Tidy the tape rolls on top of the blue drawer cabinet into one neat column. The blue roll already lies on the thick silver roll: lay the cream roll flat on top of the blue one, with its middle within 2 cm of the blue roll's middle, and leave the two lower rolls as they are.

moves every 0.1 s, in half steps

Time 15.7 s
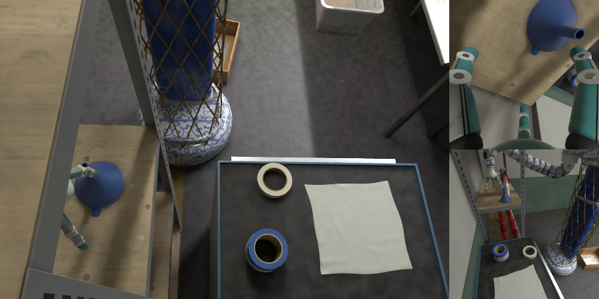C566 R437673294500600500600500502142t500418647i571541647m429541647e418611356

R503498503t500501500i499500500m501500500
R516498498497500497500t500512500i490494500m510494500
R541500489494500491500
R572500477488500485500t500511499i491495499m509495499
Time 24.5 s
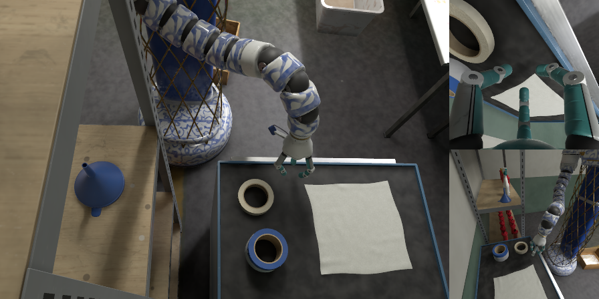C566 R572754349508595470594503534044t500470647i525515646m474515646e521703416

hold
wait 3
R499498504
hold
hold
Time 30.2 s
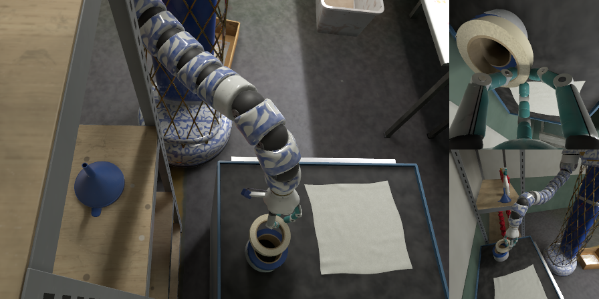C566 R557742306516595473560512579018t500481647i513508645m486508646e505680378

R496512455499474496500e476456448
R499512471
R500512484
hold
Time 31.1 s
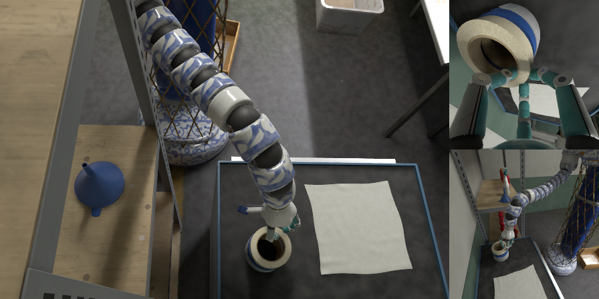C566 R557745300520595475553511584018t500480647i513508645m486508646e502674371

R501504502
R501508502498498501500
R499512504
R499512504
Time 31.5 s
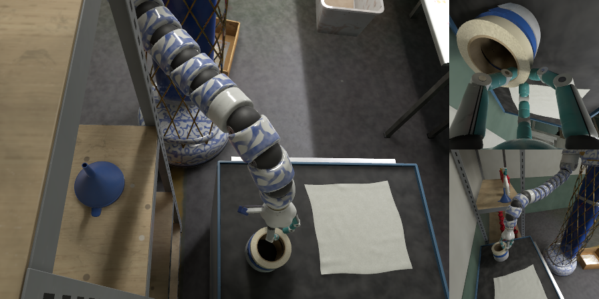C566 R557746300520595474553511584018t500480647i513508645m486508646e502674371

R499512504
R499512502
R499510502
R499496502
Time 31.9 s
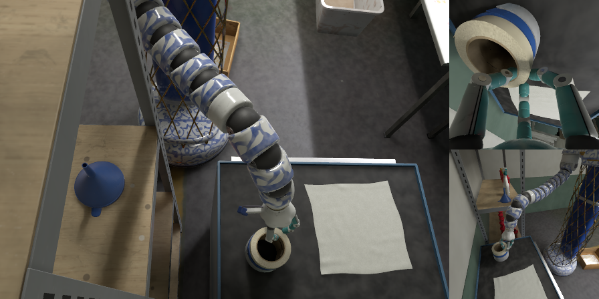C566 R557747300520594474553512584018t500481647i513508645m486508646e502675371

hold
R501496502
hold
hold
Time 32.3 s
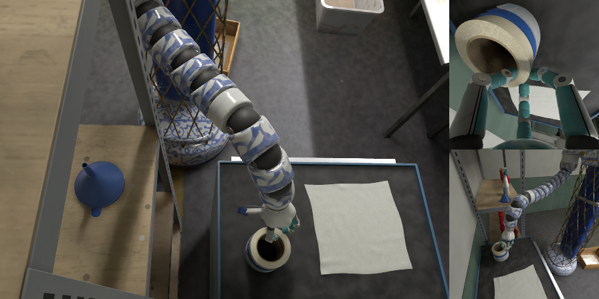C566 R557747300520594474553512584018t500481647i513508646m486508646e502675371

hold
Rt500505498i500498500m501497499
R499496504t500499500i500499500m501500500
R499494502t500498500i502501500m498501500
Rt500496500i504502500m496502500
R501494502t500491499i511506500m490505500
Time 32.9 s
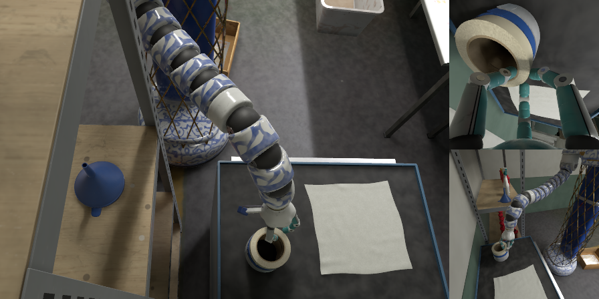C566 R557747300520595474553512584023t500478647i515509646m484509646e502675371

R501492502t500486499i516509500m486508500
R501486504t500489500i513507501m488507501
R501476502i508505501
R503452503t500499500
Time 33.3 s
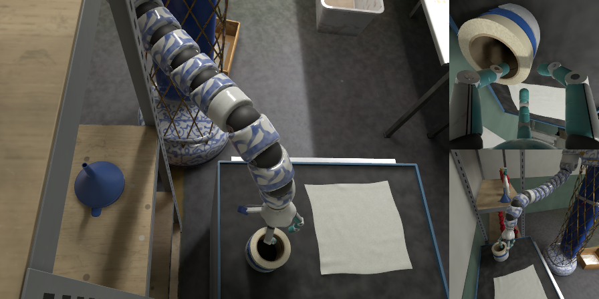C566 R557745300520595474553512584052t500465647i529517646m471517647e502675371

R508430506
R524414521
R538412535
R546428542
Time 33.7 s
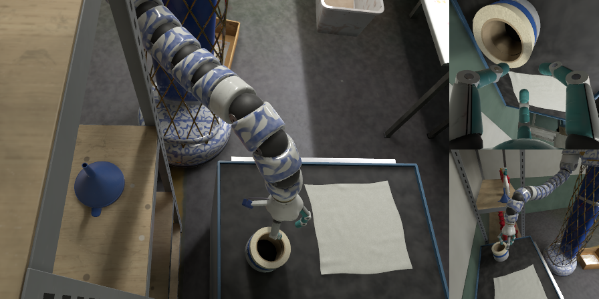C566 R560733303520594474553512584053t500465646i530517647m470517647e503670373

R543446538
R530468527
hold
hold
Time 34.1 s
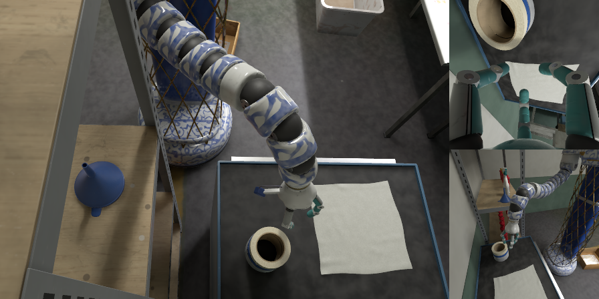C566 R565727307520594474553512584053t500465646i530517647m470517647e507666375

hold
hold
hold
hold
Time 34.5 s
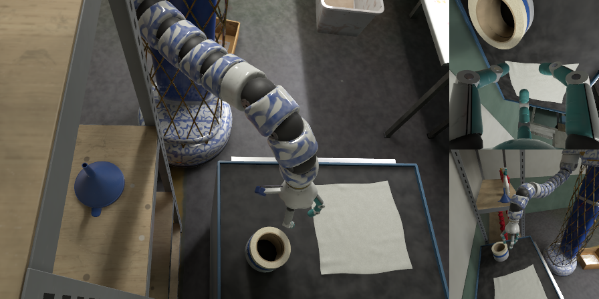C566 R566726307520594474553512584053t500465646i530517647m470517647e507666375

hold
hold
hold
hold
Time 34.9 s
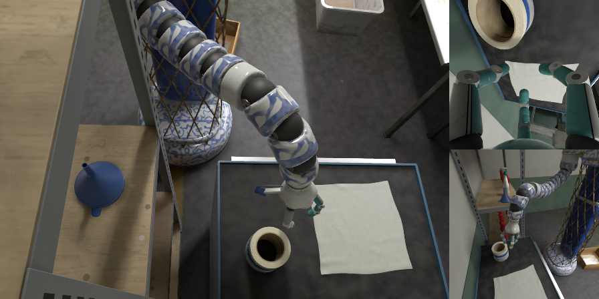C566 R566727307520594474553512584053t500465646i530517647m470517647e507666375

done
